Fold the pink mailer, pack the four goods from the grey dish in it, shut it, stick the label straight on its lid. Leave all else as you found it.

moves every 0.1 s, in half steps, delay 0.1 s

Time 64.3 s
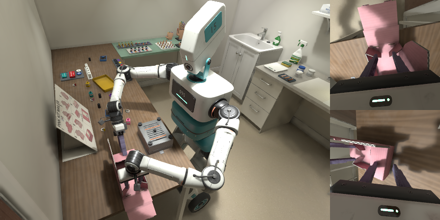C540 R453722419520586454464550579057e441655526 L471723374491598517409499460054e550664348

R500514494536500514500
R500516494536500514500
R500518496535500516500
R500518496535500516500
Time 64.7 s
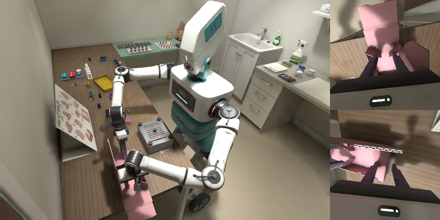C540 R453724417510597479460523589051e441648508 L471723374491598517409499460054e550664348

R501518497536500516496
R499522503536500514500
R496532510533500513494
R492538518530500512500
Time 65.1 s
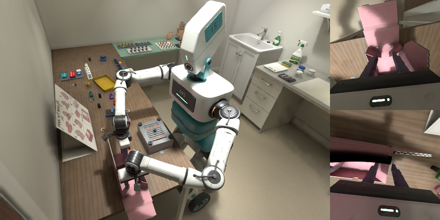C540 R454726416498600502459497591044e446644489 L471723374491598517409499460054e550663348

R489548526528500510489
R487556531520500507500
R483560539515502505485
R482562542512502504500
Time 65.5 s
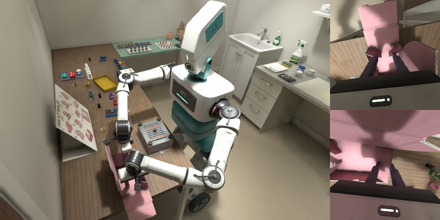C540 R454726416493599512459487590037e450644481 L471722374490598518409498460053e550664348

R480560547514502503463
hold
R482558542
hold
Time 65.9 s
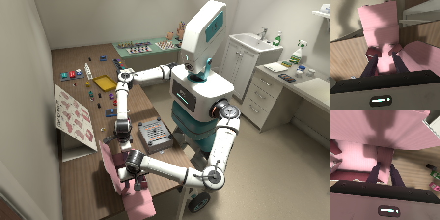C540 R453726417494599509459489591035e449644483 L471722375490598518408498460052e550664348

hold
hold
hold
hold
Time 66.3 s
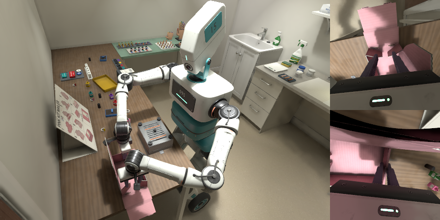C540 R452731420493599514460485590013e449646483 L471722375491598519408499460052e550664348

hold
R495522509508500503506 L513504495497502499500
L517488500496508501500
R495522504 L513484510496518510497
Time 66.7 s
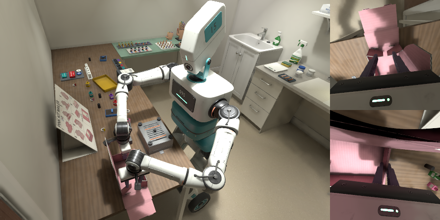C540 R452731420493599515460484590014e449646483 L472722374490598518408498461054e551663347

R496522501505500502506 L500484517495524519500
R498518501504500500506 L498492518496528523500
R498518501502500499500 L496496517496528523497
R500516500502500499506 L496496517496528523500
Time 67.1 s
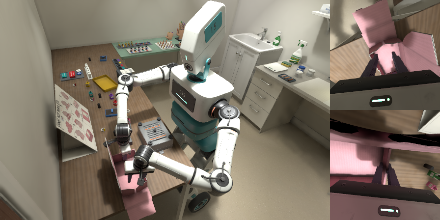C540 R451731420492598517460481590016e450646481 L473719378479596517404483479048e557663345

L497498519496528523497
L498500516496528523500
L497500514496528523497
L495500515496528523500
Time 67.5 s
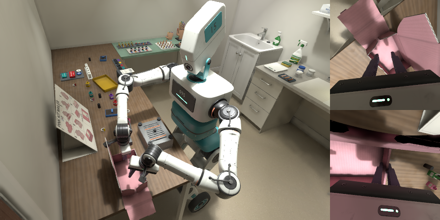C540 R451731420492598517460481590016e450646481 L473718382466592519406465501042e564665343

L495500515496528523497
L498502516496528523500
L498500516496528523497
L496500517496528523500
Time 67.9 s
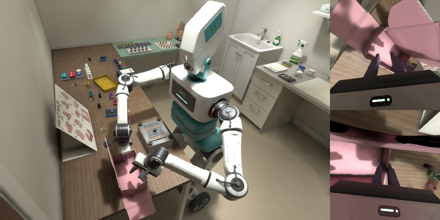C540 R451731420492598517460481590016e450646481 L472717386455586524416450522036e571666343

L496500517496528523497
L496500517496528523500
L496500517496528523497
L495500521496528523500
